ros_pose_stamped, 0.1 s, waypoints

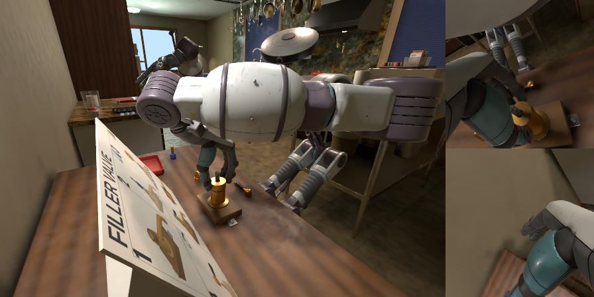R 752 -231 333, 62 69 -36, 54 -72 -44, 119, tips 21 -14 152, 30 130 154, 6 130 155. L 694 340 92, 0 0 -100, 95 32 -1, 39, tips 21 -28 153, 34 -87 155, 9 -87 155. Camera 886 757 375, -41 -82 -39, -89 45 -1
right_pose: {position: {x: 0.7519, y: -0.2309, z: 0.3329}, orientation: {x: -0.814, y: -0.140, z: -0.443, w: 0.349}}
right_gripper: {position: 0.1190}
right_thumb: {thumb_x: 0.0213, thumb_y: -0.0136, thumb_z: 0.1519}
right_index: {index_x: 0.0300, index_y: 0.1296, index_z: 0.1536}
right_middle: {middle_x: 0.0057, middle_y: 0.1303, middle_z: 0.1545}
left_pose: {position: {x: 0.6944, y: 0.3398, z: 0.0924}, orientation: {x: -0.583, y: -0.813, z: 0.003, w: 0.001}}
left_gripper: {position: 0.0392}
left_thumb: {thumb_x: 0.0211, thumb_y: -0.0275, thumb_z: 0.1534}
left_index: {index_x: 0.0342, index_y: -0.0873, index_z: 0.1552}
left_middle: {middle_x: 0.0090, middle_y: -0.0869, middle_z: 0.1547}

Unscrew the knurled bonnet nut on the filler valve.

right_pose: {position: {x: 0.7516, y: -0.2302, z: 0.3330}, orientation: {x: -0.813, y: -0.144, z: -0.443, w: 0.350}}
left_pose: {position: {x: 0.6938, y: 0.3404, z: 0.0923}, orientation: {x: -0.396, y: -0.918, z: 0.000, w: 0.004}}
left_gripper: {position: 0.0206}
left_thumb: {thumb_x: 0.0234, thumb_y: -0.0524, thumb_z: 0.1470}
left_index: {index_x: 0.0321, index_y: -0.0730, index_z: 0.1511}
left_middle: {middle_x: 0.0080, middle_y: -0.0759, middle_z: 0.1506}
